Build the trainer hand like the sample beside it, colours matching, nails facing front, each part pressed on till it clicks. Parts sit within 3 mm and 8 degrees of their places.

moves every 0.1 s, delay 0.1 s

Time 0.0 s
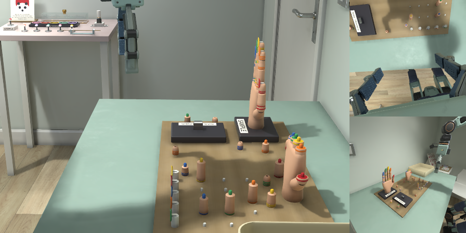C521 R477576511499600500518500402138e407466478

hold
B503503495
B511509484
B521517469
B529523456
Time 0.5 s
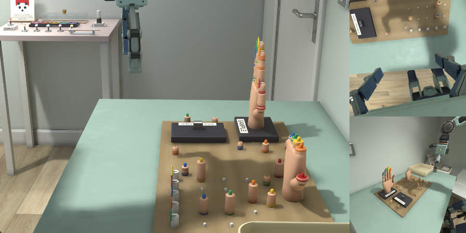C521 R481576511500600500514500401138e408466479

B534527449
B536528447
B533526451
B527521460
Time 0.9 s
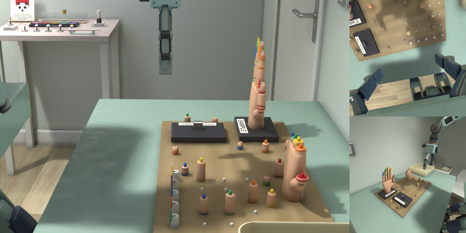C521 R499576509499600500499500400138e421466488

B518514473
hold
hold
hold
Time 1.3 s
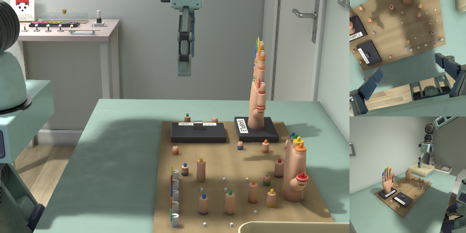C521 R507576507499600500493500400138e430466493

hold
hold
hold
R503501499500498500500
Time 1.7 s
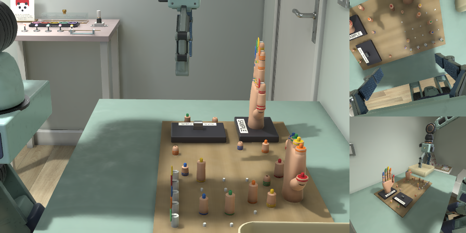C521 R506576507499600500493500400138e430466493

R507502498500495500460
R511504496500491500460
R514505494500488500460
R518506493500485500460
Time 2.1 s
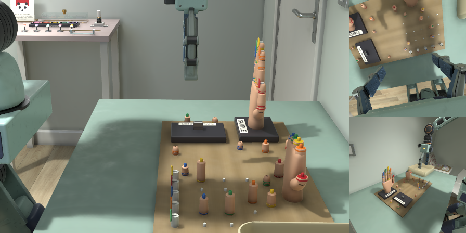C521 R509577506499600500503500400120e432467492

R521506493500483500460
R521507493500483499460
R521507493500483499463
R521506492500483500500
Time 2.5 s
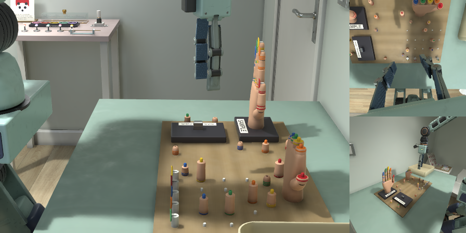C521 R518580503499600500528500404063e441469491

R522507492500483500500
R521507492500482499500
R521507493500482499500
R521507493500483499500
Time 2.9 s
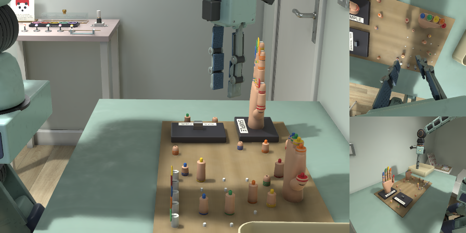C521 R528583499499600500552501415048e450473488

R521508492500483500500
R521508493500483500500
R521508493500483499500
R520507492500483499500
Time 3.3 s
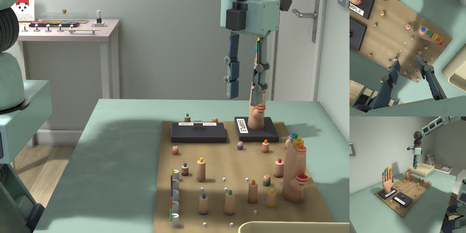C521 R537587496499600500573501431048e458478485

R520507492500483499500
R521508492500483499500
R521508493500482500500
R521508493500483500500
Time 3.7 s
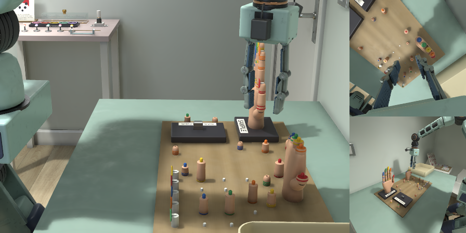C521 R545590493499600500587501450048e466483482

R521508493500483499500
R521509492500483499500
R520509492500483500500
R519509493500485500500
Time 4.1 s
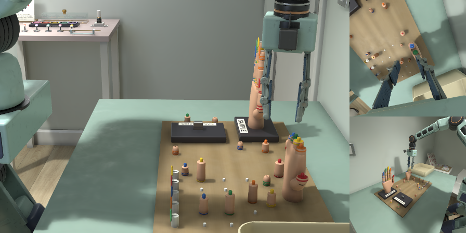C521 R555594489499600500597501478048e474490479

R516507495500487499500
R512506496500490499500
R508506497500493499500
hold
